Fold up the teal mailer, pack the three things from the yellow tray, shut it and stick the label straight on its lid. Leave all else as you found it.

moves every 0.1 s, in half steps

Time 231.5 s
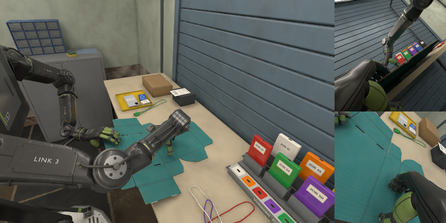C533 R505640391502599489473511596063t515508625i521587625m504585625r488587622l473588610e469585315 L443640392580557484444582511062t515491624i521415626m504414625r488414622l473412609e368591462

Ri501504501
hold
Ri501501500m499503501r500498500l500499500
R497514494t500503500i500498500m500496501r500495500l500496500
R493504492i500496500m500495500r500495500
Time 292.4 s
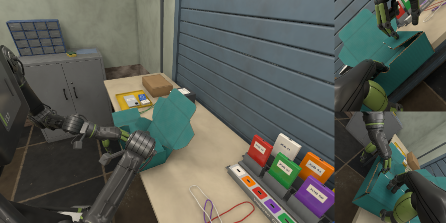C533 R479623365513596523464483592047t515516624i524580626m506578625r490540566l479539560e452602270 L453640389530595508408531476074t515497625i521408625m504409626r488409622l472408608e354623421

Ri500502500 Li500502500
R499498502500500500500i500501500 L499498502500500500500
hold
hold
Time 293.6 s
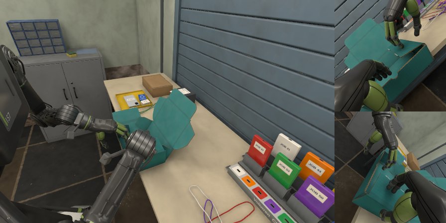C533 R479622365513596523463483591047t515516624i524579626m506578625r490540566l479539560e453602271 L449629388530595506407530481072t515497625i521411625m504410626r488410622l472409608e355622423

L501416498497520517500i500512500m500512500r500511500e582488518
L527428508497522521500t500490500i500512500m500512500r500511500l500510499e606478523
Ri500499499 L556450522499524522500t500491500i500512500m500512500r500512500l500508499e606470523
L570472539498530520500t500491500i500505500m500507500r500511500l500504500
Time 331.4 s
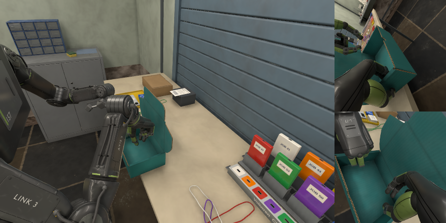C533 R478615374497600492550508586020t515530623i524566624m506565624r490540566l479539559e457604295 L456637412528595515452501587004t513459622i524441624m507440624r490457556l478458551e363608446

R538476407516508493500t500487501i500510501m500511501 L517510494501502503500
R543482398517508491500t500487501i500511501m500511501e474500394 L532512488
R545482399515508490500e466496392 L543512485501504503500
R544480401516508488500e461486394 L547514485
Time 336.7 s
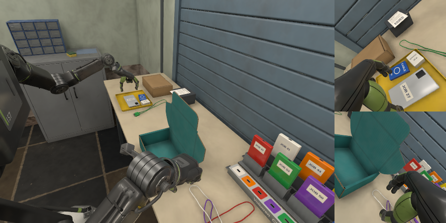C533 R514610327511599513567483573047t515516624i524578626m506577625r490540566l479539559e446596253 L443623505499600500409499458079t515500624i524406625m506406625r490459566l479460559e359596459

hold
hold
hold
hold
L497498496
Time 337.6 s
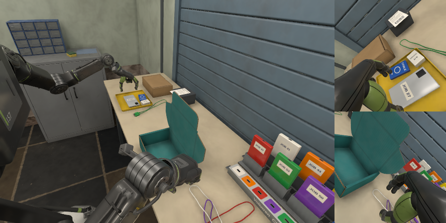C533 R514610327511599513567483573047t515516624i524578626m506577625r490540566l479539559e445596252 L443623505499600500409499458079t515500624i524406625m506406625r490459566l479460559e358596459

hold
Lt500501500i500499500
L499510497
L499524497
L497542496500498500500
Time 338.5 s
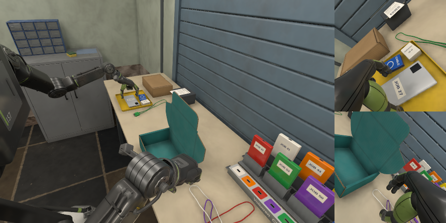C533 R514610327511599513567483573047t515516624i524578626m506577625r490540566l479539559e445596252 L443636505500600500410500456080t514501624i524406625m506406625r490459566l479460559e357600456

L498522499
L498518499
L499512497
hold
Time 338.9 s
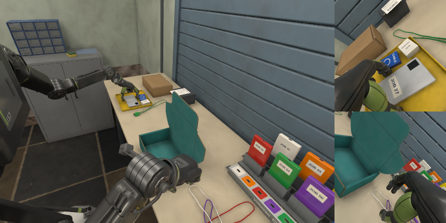C533 R514610327511599513567483573047t515516624i524578626m506577625r490540566l479539559e445596252 L443641505500600500410500456080t514501624i524406625m506406625r490459566l479460559e357601455

hold
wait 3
L497496501
hold
hold
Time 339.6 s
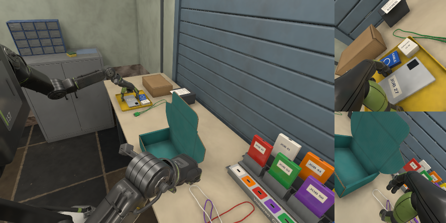C533 R514610327511599513567483573047t515516624i524578626m506577625r490540566l479539559e445596252 L443641505500600500410500456080t514501624i524406625m506406625r490459566l479460559e357601455

hold
L498498499
L498500499
L498502499
L498502499
L498502499
hold
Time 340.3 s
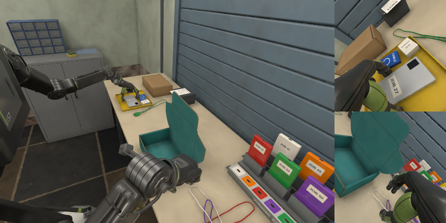C533 R514610327511599513567483573047t515516624i524578626m506577625r490540566l479539559e446596252 L443641505500600501410501456080t514501624i524406625m506407625r490459566l479460559e357601455

Lm500499501
hold
Lm500498501
Lt501494500i500506500m500505500
hold
Lt500494500i500506500
Lt500494500i500499500m500505500
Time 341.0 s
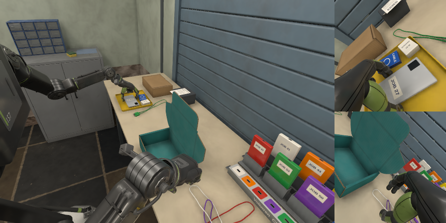C533 R514610327511599513567483573047t515516624i524578626m506577625r490540566l479539559e446596252 L443641505500600501410500456071t515496624i524411625m506410625r490459566l479460559e357601455

Lt500498500m500505500
Lt500499500m500505500
Lt500491500i500506500m500504500
Lt501480499i499512500m500508499r500500497l500500498
L497504498t502471497i499515500m500513499
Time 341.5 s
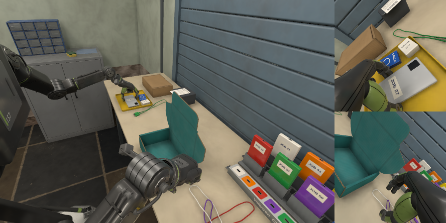C533 R514610327511599513567483573047t515516624i524578626m506577625r490540566l479539559e446596252 L443641505500600500410500456067t515494624i524412625m506412625r490459564l479460558e357601455

Lr500500497l500500497
L498502499t502471497i499515500m500514499r500500497
Lm499514498l501499498
Lr500500497l501499498
hold
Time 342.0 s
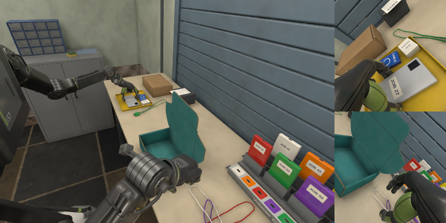C533 R514610327511599513567483573047t515516624i524578626m506577625r490540566l479539559e446596252 L443641505500600500410500456066t515494624i524412625m506412625r490459560l479459554e358601455

Lr500499497l500500498
L497500498
L497492498r500499498l500500498
L498476499
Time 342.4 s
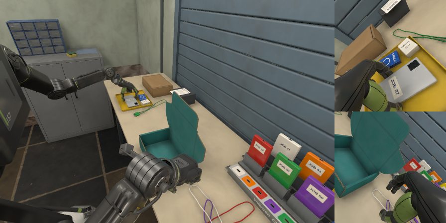C533 R514610327511599513567483573047t515516624i524578626m506577625r490540566l479539559e446596252 L443640505500600500410500456066t515494624i524412626m506412625r490459557l479459552e357601455

L500452500r499499498l500499498
L501432498
L500418496
L505418482
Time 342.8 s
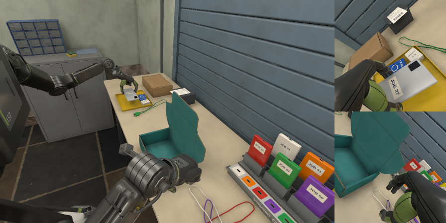C533 R514610327511599513567483573047t515516624i524578626m506577625r490540566l479539559e445596252 L443628505500600501410500456066t515494624i524412626m506412625r490458556l478458551e357598458

L519438453
L533462424498502499500
L541480402
L544488392
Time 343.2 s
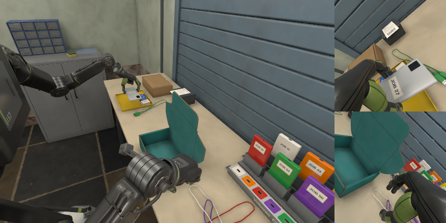C533 R514610327511599513567483573047t515516624i524578626m506577625r490540566l479539559e445596252 L451619487500600500410500457066t515494624i524412626m506412625r490458556l478458551e360599457

L546492388500502500500
L546492388
L545490390497502501500
L545492390497502501500
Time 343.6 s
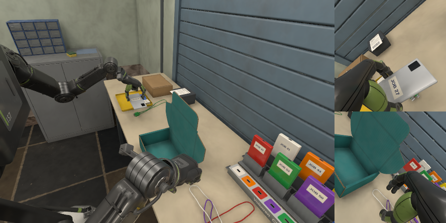C533 R514610327511599513567483573047t515516624i524578626m506577625r490540566l479539559e445596252 L461618463500600500409500458066t515494624i524412626m506412625r490458556l478458551e369604451

L545492390
L546492388498502499500
L545490390498504499500
L545492390
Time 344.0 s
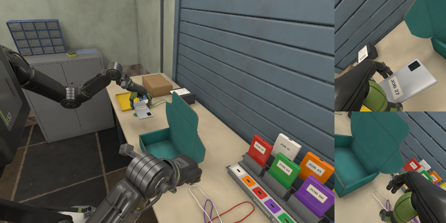C533 R514610327511599513567483573047t515516624i524578626m506577625r490540566l479539559e445596252 L471616438500600499409500459066t515494624i524412626m506412625r490458556l478458551e382607442

L547494391500502500500t501471496m500514498r500499500
L549496392
L551498391e562482466
L550502393498502499500e562460491
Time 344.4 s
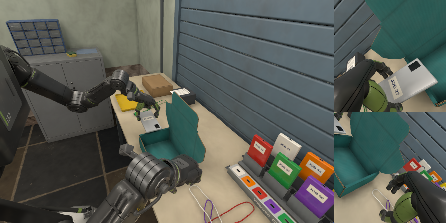C533 R514610327511599513567483573047t515516624i524578626m506577625r490540566l479539559e445596252 L483616414500600500408500460066t515493624i524412626m506412625r490457556l478458551e396606431

L550502397e567448499
L552502398e569456474
L553502397e564470442
L548500401
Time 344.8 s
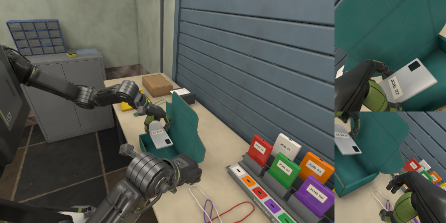C533 R514610327511599513567483573047t515516624i524578626m506577625r490540566l479539559e445596252 L495617391500600500408499461066t515493624i524412626m506412625r490457556l478458551e410597425

L536498424
L522498453e529482468
L508498482498502499500e516486493
hold
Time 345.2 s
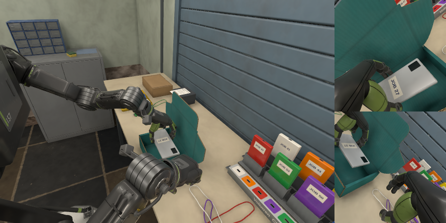C533 R514610327511599513567483573047t515516624i524578626m506577625r490540566l479539559e445596252 L499618382499600499408499461066t515493624i524412626m506412625r490457556l478458551e417594417

L496496503
hold
L497502498
L497518498e501496507
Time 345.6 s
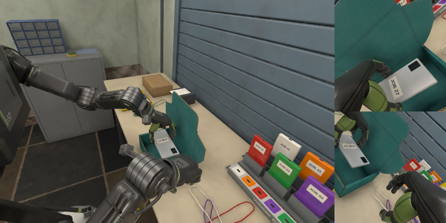C533 R514610327511599513567483573047t515516624i524578626m506577625r490540566l479539559e445596252 L499618382500600499408499461066t515493624i524412626m506412625r490457556l478458551e417594417

L498540499e498498512
L497560501e492510502
L497570498e486520492
L497562498
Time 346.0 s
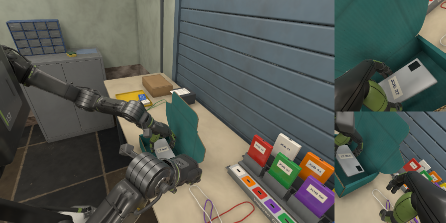C533 R514610327511599513567483573047t515516624i524578626m506577625r490540566l479539559e445596252 L499632381499600499408499461066t515493624i524412626m506412625r490457556l478458551e414596418

L497548498
L496534500
L497522501
L497514501
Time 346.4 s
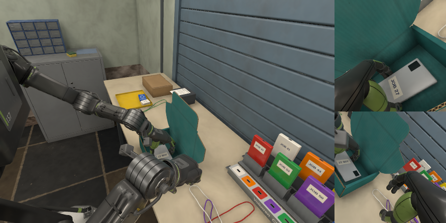C533 R514610327511599513567483573047t515516624i524578626m506577625r490540566l479539559e445596252 L499640381500600499408499461066t515493624i524412626m506412625r490457556l478458551e412599417

L497508501
L497502501
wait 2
L497502501t501482499i499509500m500508499
Lt500497500i500501500m500502500
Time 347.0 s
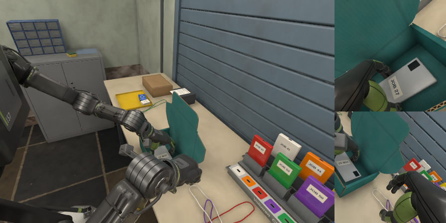C533 R514610327511599513567483573047t515516624i524578626m506577625r490540566l479539559e445596252 L499640381501600499408500461067t515494624i524412626m506412625r490457556l478458551e412600416

Lt500502500i500498500m500498500
L496500503t500503500i500496500m500496500
Lt500507500i500493500m500493500r500501501l500501501
Li500492500m500492501r500501502
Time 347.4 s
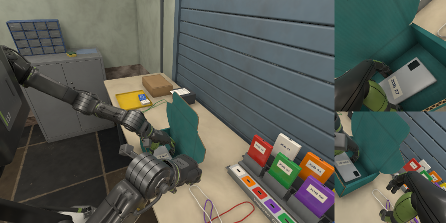C533 R514610327511599513567483573047t515516624i524578626m506577625r490540566l479539559e445596252 L499640381500600499408500461078t515500624i524406626m506408625r490458557l478459551e412600417

Lt500503500i500494500m500493501r500502506l500501504
Li500501500m500493501r500501504
Lt500499500l501501506
L499498502r500502503
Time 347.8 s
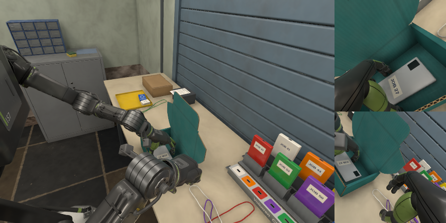C533 R514610327511599513567483573047t515516624i524578626m506577625r490540566l479539559e445596252 L499640381500600499408500461082t514501624i524405626m506404625r490459561l478460557e412600417

L499488502r500502503l501501504
L499472502r500501503
L497450501500500500500m500503500
L497426501m500504500r500499501
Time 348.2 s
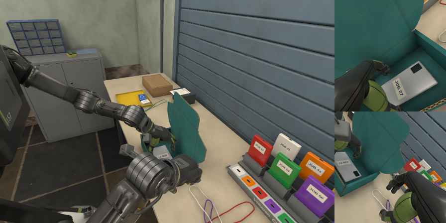C533 R514610327511599513567483573047t515516624i524578626m506577625r490540566l479539559e445596252 L499633381500600499408500461082t514501624i524406626m506403626r490461565l479461560e413598417

L497414505m500504500r500499501
L491416516500498500500r500499501e519470520
L479432538t501490500i500508500m500508500
L461460570502496501500t501489500i500511500m500511500
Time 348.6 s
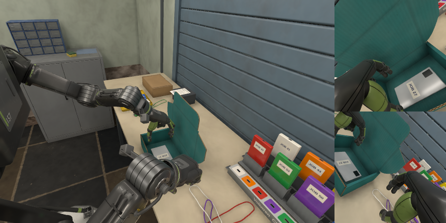C533 R514610327511599513567483573047t515516624i524578626m506577625r490540566l479539559e446596252 L496617387500600500408500460071t515496624i524410626m506410626r490460566l479461560e416593422

L449482595502494501500t500497501i500500499m500501500
L442492608500494500500t500489500i500504500m500505499r500500499l500500498
L441494609499494502500t500498500i500501500m500502499r500500501l500499500
L441496607501494503500t500489499i500508500m500508499r500500499l500500499e434498573
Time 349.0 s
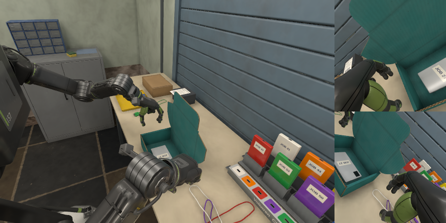C533 R514610327511599513567483573047t515516624i524578626m506577625r490540566l479539559e446596252 L484616410500600500410500456058t515488625i524415626m506415625r490460566l479461559e404596438

L445496607502494501500t500500499i500501500m500501500r500500501l500500501e432492572
L452498611500494500500t500503500i500501500
L459502615500494500500
L472504617500494500500
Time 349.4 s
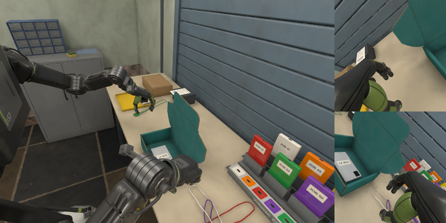C533 R514610327511599513567483573047t515516624i524578626m506577625r490540566l479539559e445596252 L475616435500600500412500452058t515489625i524417626m506416625r490460566l479461560e388594452

L481508620500494500500
L486510620500494500500
L487510621
L486508620502496501500
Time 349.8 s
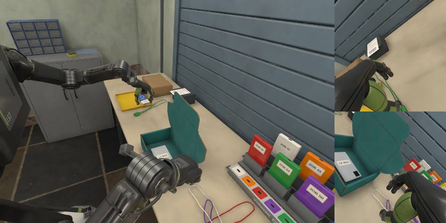C533 R514610327511599513567483573047t515516624i524578626m506577625r490540566l479539559e445596252 L472619461499600500414499449058t515490625i524417626m506416625r490460566l479461560e378590460

L486508620503494499500
L486508620501494498500e482476520
L485508609501494498500e489476517
L488504587
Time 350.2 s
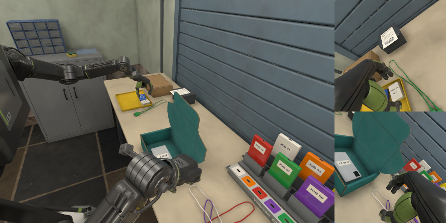C533 R514610327511599513567483573047t515516624i524578626m506577625r490540566l479539559e445596252 L470621486499600500416500445058t515490625i524417626m506416625r490460566l479461560e374585464

L492504555
L496500523500498500500
L498498503
hold
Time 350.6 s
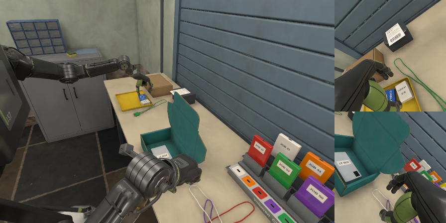C533 R514610327511599513567483573047t515516624i524578626m506577625r490540566l479539559e445596252 L469622491499600500417499445058t515490625i524417626m506416625r490460566l479461560e374584465

hold
hold
L497522501500504500500t500502500i500498500m500499501
L495546504500510500500
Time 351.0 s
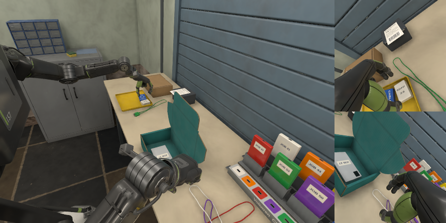C533 R514610327511599513567483573047t515516624i524578626m506577625r490540566l479539559e445596252 L469625491499600500415499447060t515491625i524416626m506415626r490460566l479461560e374585464

L494554506500510500500m500499500
L495548504501508498500
L496540503
L496528500
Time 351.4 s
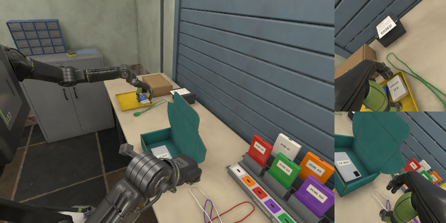C533 R514610327511599513567483573047t515516624i524578626m506577625r490540566l479539559e445596252 L469635492500600500413500451062t515491625i524415626m506415625r490460566l479461560e373588463

L492516498
L489510496
L487506495
L487504495
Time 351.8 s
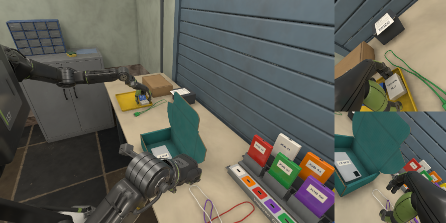C533 R514610327511599513567483573047t515516624i524578626m506577625r490540566l479539559e445596252 L467638492500600500413500451062t515491625i524415626m506415625r490460566l479461560e371589462

L487506495
L490508497
hold
hold
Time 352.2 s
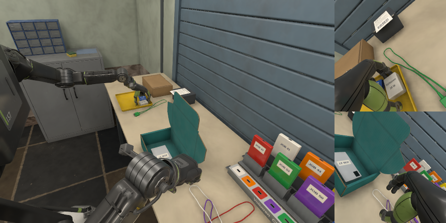C533 R514610327511599513567483573047t515516624i524578626m506577625r490540566l479539559e445596252 L465640491500600500413500451062t515491625i524415626m506415625r490460566l479461560e369590462

Lt500496500i500505500m500505500
hold
Lt500496500i500505500m500505500
Lt500496500i500505500m500505500
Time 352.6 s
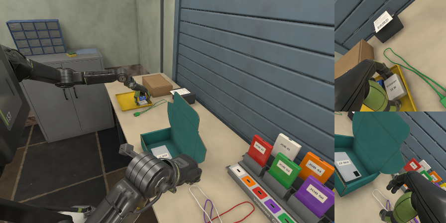C533 R514610327511599513567483573047t515516624i524578626m506577625r490540566l479539559e445596252 L465640491500600500413500451053t515488625i524420626m506420625r490460566l479461560e369590462

Lt500496500i500505500m500505500
Lt500496500i500505500m500505500
Lt500498500i500501500m500501500
Lt500493499i500502499m500502499r500500498l500500499
Lt501488498i499504499m500504498r500500497l501500497
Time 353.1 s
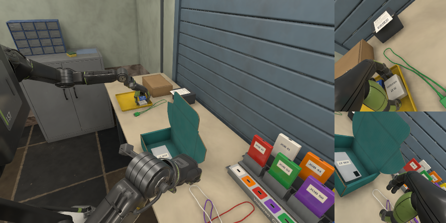C533 R514610327511599513567483573047t515516624i524578626m506577625r490540566l479539559e445596252 L465640491500600500413500451049t515486625i524422625m506422625r490460565l478461559e369590462

Li499505499r500500497
Lt501488499i499507500m500506499r500500497l501499497
Lr500500497
Li500507499r500500497l500500498
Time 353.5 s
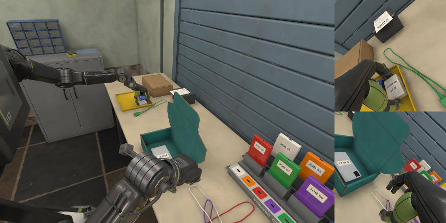C533 R514610327511599513567483573047t515516624i524578626m506577625r490540566l479539559e445596252 L466640491500600500413500451048t515485624i523423626m506423625r490460561l479460555e369590462

Lm500506499r500500497l500500498
hold
L498496499r500499497l500499498
L498488499
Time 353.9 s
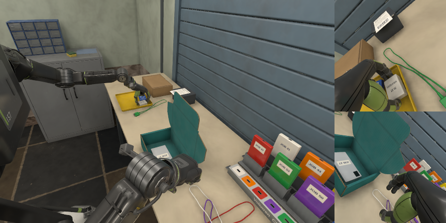C533 R514610327511599513567483573047t515516624i524578626m506577625r490540566l479539559e445596252 L465639491500600500413500451048t515486625i524423625m506423625r490459558l479460553e369590462

L497478498
L496460500r499499499l500499498
L496442500
L499424497
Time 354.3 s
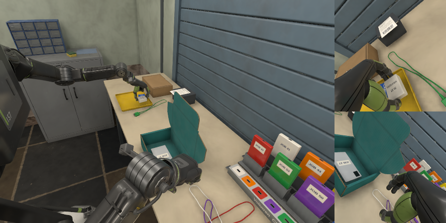C533 R514610327511599513567483573047t515516624i524578626m506577625r490540566l479539559e445596252 L465630491500600501413500451048t515486625i524423625m506423625r490459557l478458551e368587464

L501418489r500499499
L507434463
L514460430499502502500
L520480402499506502500
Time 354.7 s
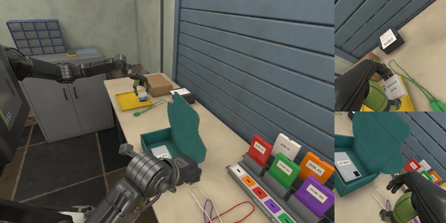C533 R514610327511599513567483573047t515516624i524578626m506577625r490540566l479539559e445596252 L467618481500600500413500452048t515486625i524423625m506423625r490458556l478458551e370584465

L521490388500506500500e525514489
L522494382500506500500
L521494384500506500500
L523494385500506500500
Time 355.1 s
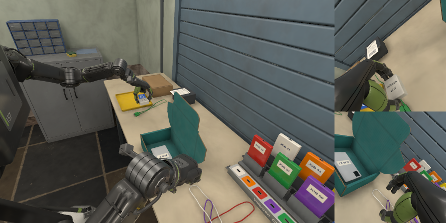C533 R514610327511599513567483573047t515516624i524578626m506577625r490540566l479539559e446596252 L472617455500600501410500455048t515486625i524423625m506423625r490458556l478458551e376588462

L523494385499506502500
L523494385497506501500
L525496386498506499500
L532498389
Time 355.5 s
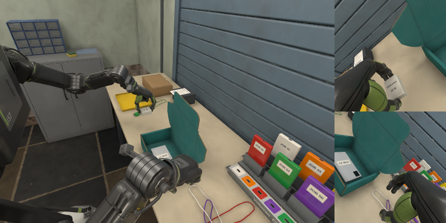C533 R514610327511599513567483573047t515516624i524578626m506577625r490540566l479539559e446596252 L478616430500600500409500459048t515486625i524423625m506423625r490458556l478458551e388593453

L541500393500504500500e571506446
L548502394e573500440
L551504396500502500500
L551504396498502499500
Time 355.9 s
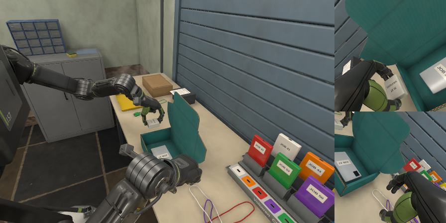C533 R514610327511599513567483573047t515516624i524578626m506577625r490540566l479539559e445596252 L489617407499600501408499461047t515486625i524423625m506423625r490458556l478458551e403594439

L547504403498504499500
L538502420
L526500446
L513500473
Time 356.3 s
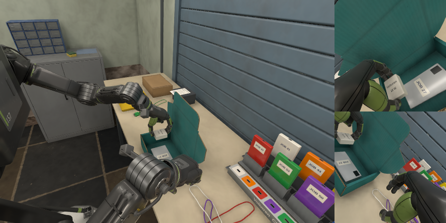C533 R514610327511599513567483573047t515516624i524578626m506577625r490540566l479539559e445596252 L497618391499600500407499462047t515486625i524423625m506423625r490458556l478458551e413593426

hold
hold
hold
L497496501
hold
